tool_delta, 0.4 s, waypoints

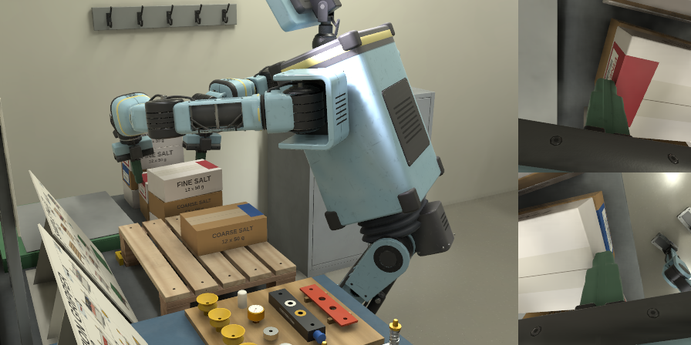R -193 567 1745, -11 99 -5, 91 12 40, 0. L -369 566 1667, 10 99 5, 90 -11 42, 0. Base. Camera 1453, 0 31 95, 100 1 0

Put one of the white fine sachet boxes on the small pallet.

R499485443503500500500 L502516444497499501501 B500500500
